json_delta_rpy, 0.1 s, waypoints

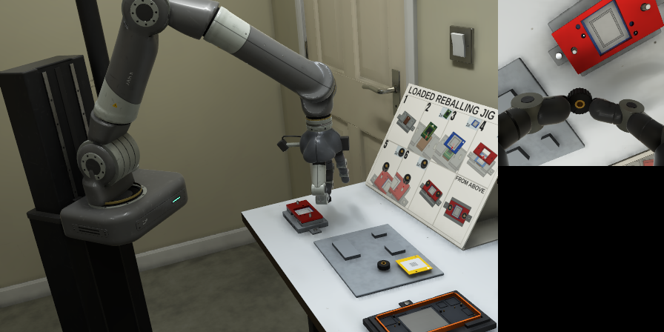R 537 202 80, 1 0 -100, -20 98 0, 17, tips 0 -22 157, 30 111 167, 0 18 160, -30 110 168. Base. Camera 1036 -916 644, -50 79 -35, 86 49 -13

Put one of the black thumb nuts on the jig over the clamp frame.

{"arm": {"position": {"x": -59.4, "y": 23.8, "z": 0.0}, "rotation": {"roll": -0.1, "pitch": 0.3, "yaw": 52.4}, "grip": 0.09, "thumb": {"thumb_x": 0.0, "thumb_y": 1.2, "thumb_z": -0.4}, "index": {"index_x": 0.0, "index_y": -0.2, "index_z": -0.1}, "middle": {"middle_x": 0.0, "middle_y": -2.6, "middle_z": -0.7}, "ring": {"ring_x": 0.0, "ring_y": -0.1, "ring_z": 0.1}}, "base": {"forward": -0.5, "left": 0.0, "turn_left": 0.0}}
